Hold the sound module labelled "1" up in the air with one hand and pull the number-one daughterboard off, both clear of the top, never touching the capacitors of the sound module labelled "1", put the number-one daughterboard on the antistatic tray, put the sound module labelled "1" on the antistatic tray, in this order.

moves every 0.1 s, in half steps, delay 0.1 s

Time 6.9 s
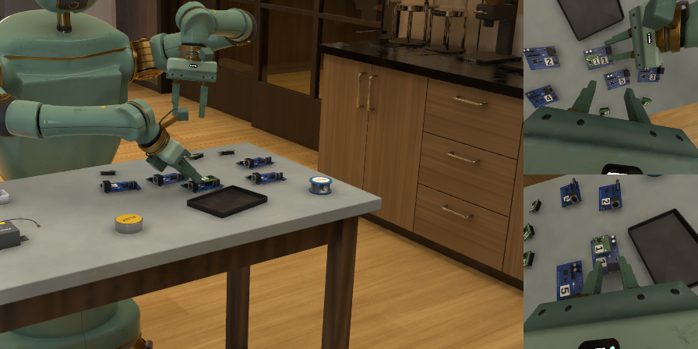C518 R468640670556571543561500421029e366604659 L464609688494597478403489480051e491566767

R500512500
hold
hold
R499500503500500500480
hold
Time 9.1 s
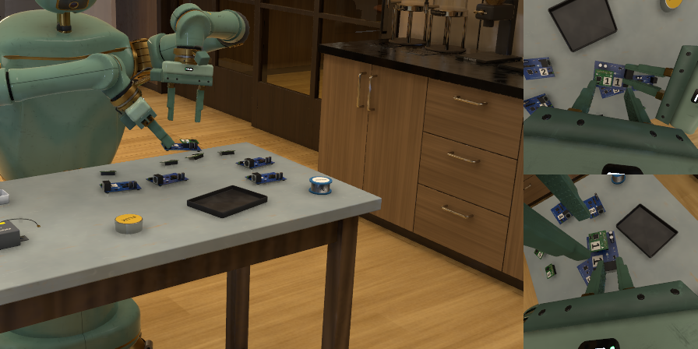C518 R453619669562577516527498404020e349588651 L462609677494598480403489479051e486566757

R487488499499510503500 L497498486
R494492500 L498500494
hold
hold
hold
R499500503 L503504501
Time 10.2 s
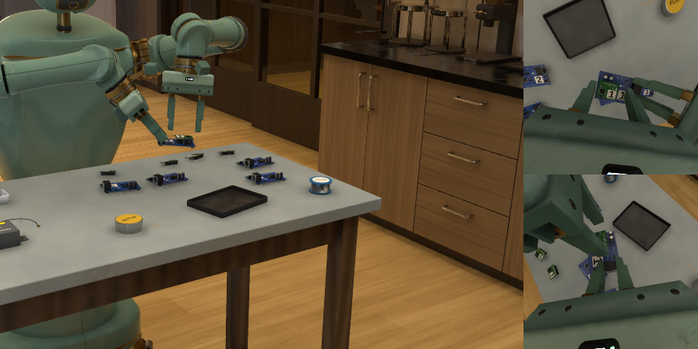C518 R450617669562578512521498402020e346585650 L463615673493597479403489480051e485569754

L500520496
L499518496
L497514499
L498508501
L498504501
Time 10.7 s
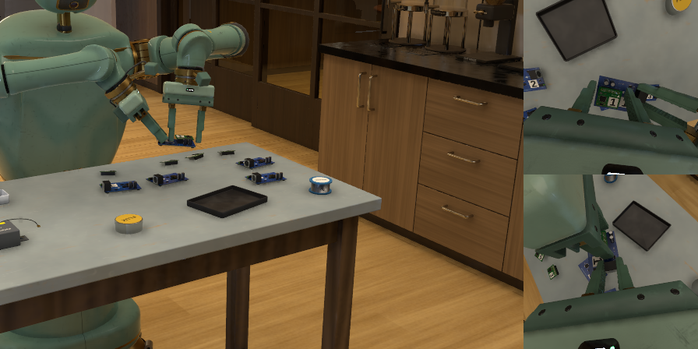C518 R450617669562578512521498402020e346585650 L464620672493597479403489480051e486572753

hold
hold
L500498500500500500476
hold
L499498503
hold
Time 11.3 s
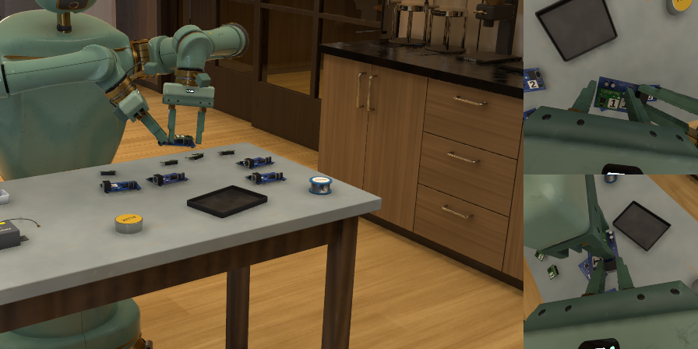C518 R450617669562578512521498402020e346585650 L464620672493597479403489480051e486573753

hold
hold
hold
hold
L498496501500500504500
L498494501499500509500
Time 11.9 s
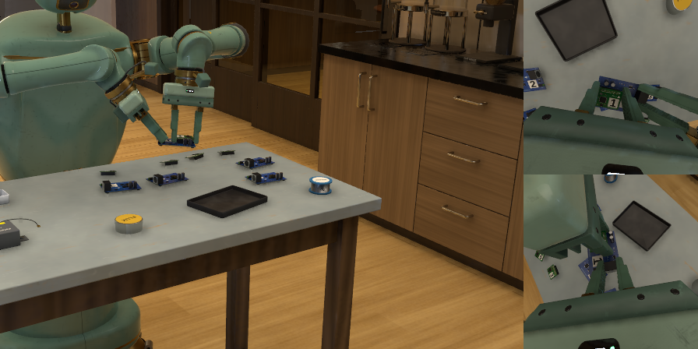C518 R450617669562578512521498402020e346585650 L464620672493597479403489480039e486573753

L500494500498500511500
L500494500497500510500
L501494502499500503500
L499494503500500494500
L498494501501500487500
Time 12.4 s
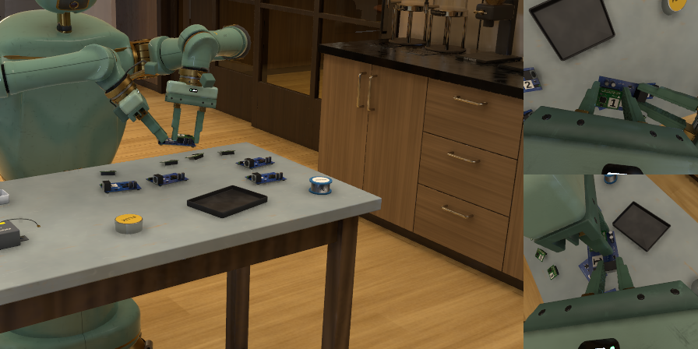C518 R450617669562577512521498402020e346585650 L464620672488597478403484480039e487574754

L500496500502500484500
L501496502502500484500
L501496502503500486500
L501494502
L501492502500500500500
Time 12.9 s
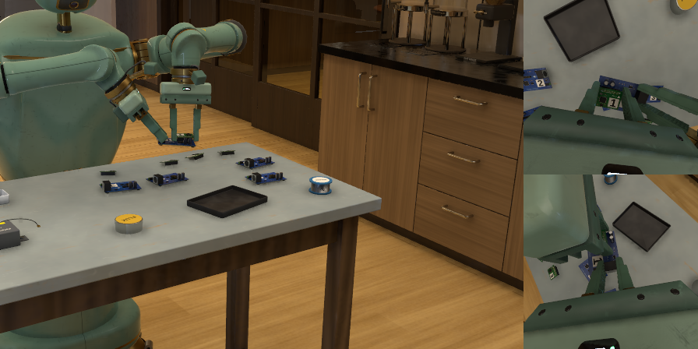C518 R450617669563577512521498402020e346585650 L464619672500598480402496480039e484571752

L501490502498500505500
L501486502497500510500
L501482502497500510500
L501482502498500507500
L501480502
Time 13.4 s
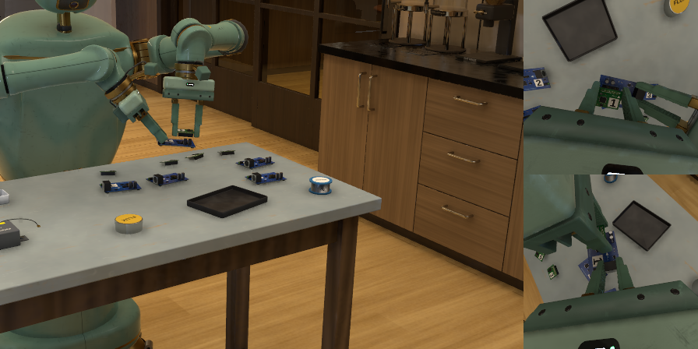C518 R450617669562578512521498402020e346585650 L464616673494598479403490480039e485571753

L501476502
L501474502
L501476502
L501486502
hold
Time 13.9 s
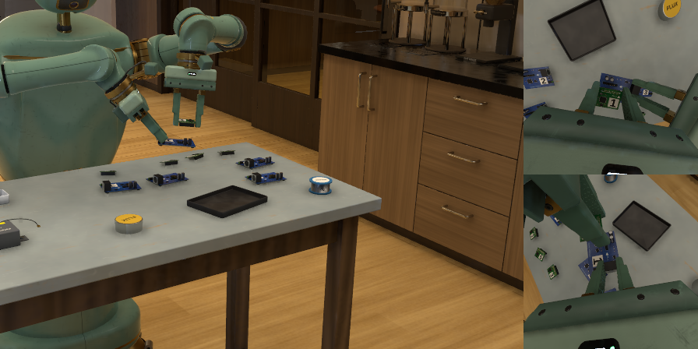C518 R450617669562578512521498402020e346585650 L465610673493597479403489480039e484568753

hold
L510494494
L528492483499500498500
L552502467500498494500
L571518455498496490500
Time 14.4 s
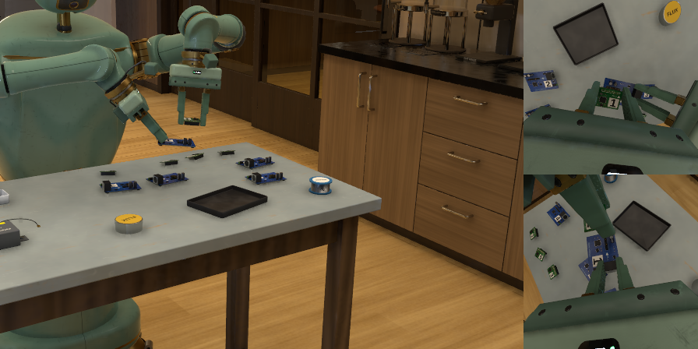C518 R450617669562578512521498402020e346585650 L469610670494598479403490480039e483568752

L574542452498496490500
L571566455498496490500
L564580460496496491500
L555586464496498491500
L543582473497498493500
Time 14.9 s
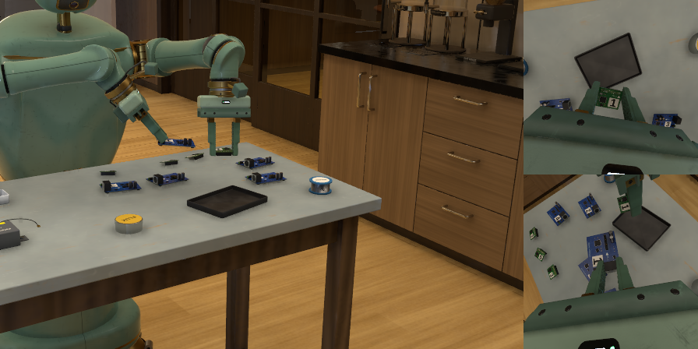C518 R450617669562578512521498402020e346585650 L488626658502598479403497476039e479578742

L530574482
L515558490
L505542496e499516496
L500528500499500498500
L498520501
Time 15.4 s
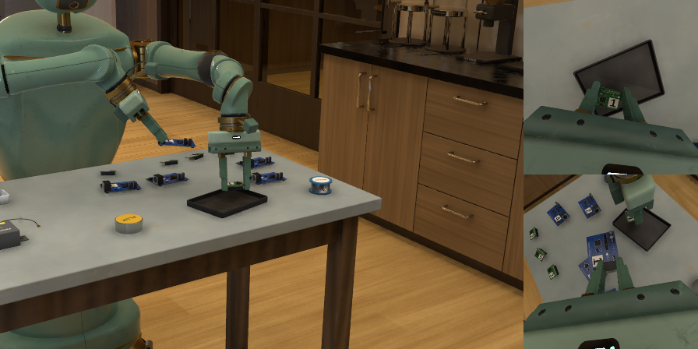C518 R450617669562578512521498402020e346585650 L494643655505597478403499476039e476588737

L498514501
L498508501
hold
L501500502
hold
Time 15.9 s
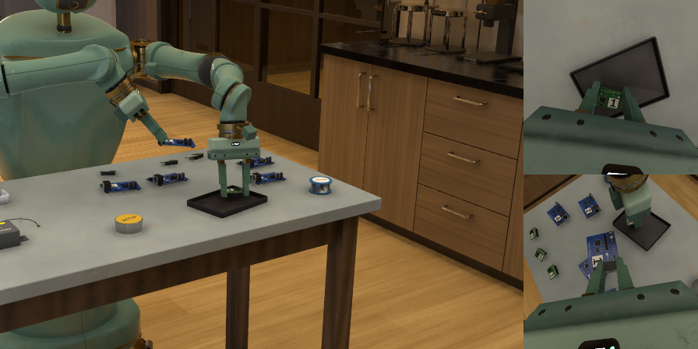C518 R450617669562578512521498402020e346585650 L494646655505597478403500476039e476590737

hold
L498498501500500500510
L498498501500500500509
hold
hold
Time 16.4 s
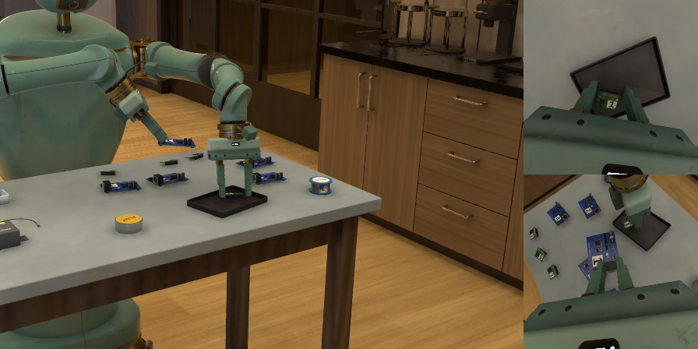C518 R450617669562578512521498402020e346585650 L494646655505597478403500476048e476590737

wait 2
L499496503
L499490503
L501480502
L501466502
L500452506
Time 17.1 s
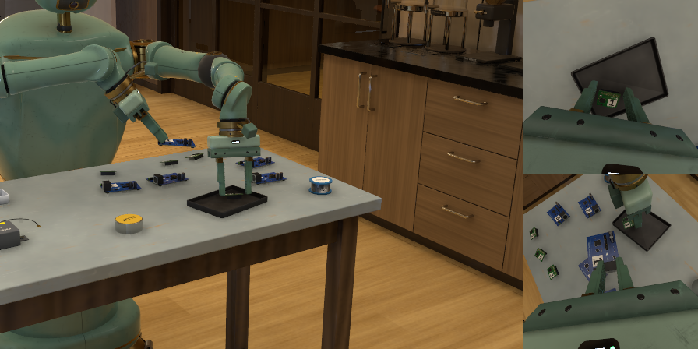C518 R450617669562578512521498402020e346585650 L494644655505597478403500476048e476589737

L507446519
R500498500500502500500 L517446534
R507498495499508498500 L528450556
R515500488499514498500 L535452568
R523504482499524496500 L534458566
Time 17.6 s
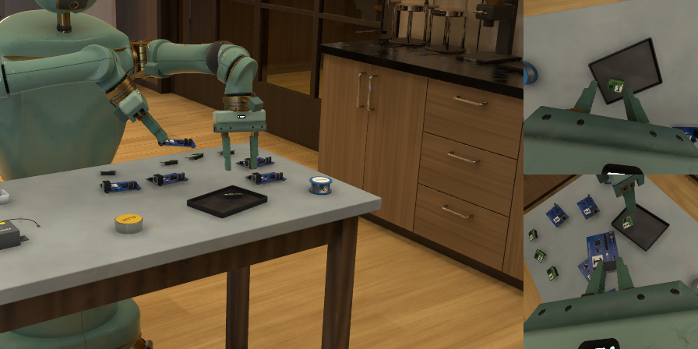C518 R451617668563577510518498402020e347585650 L497631662505597478403500476048e482582745

R527506476499532496500 L528466556
R529510469500534496500 L519476538e517484532
R531512469500536494500 L509488522e508486514
R531518471500536494500 L504494509
R532520472498536494500
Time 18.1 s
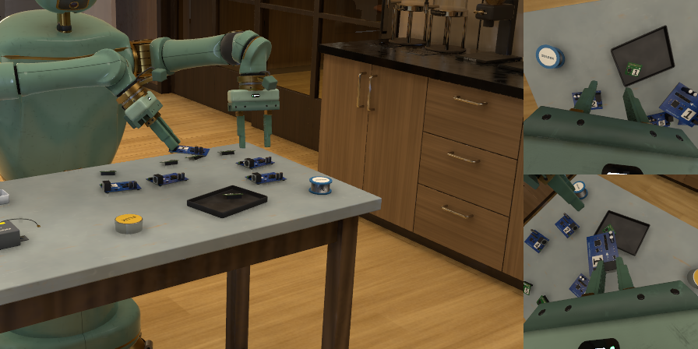C518 R458619661565575492489498401020e352585652 L504623674505597478403500476048e490578757

R531522471498536494500
R530526471499536496500
R530530471500536496500
R531532471500536494500
R528532472498534494500 L499498503
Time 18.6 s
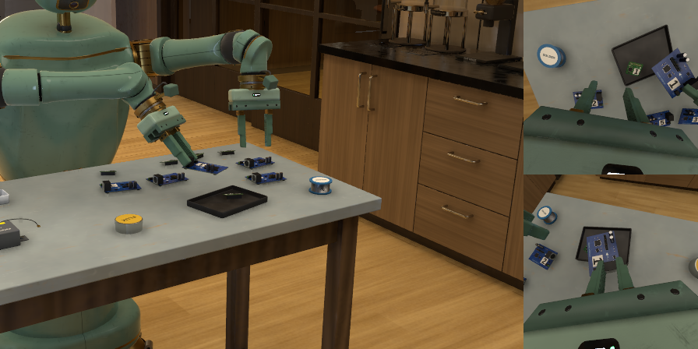C518 R467627653562573470457499410020e363588657 L504623675505597478403500476048e490578757

R525532477499530496500
R519532484499522496500
R511532489499514498500
R504532494499508498500
R500530500
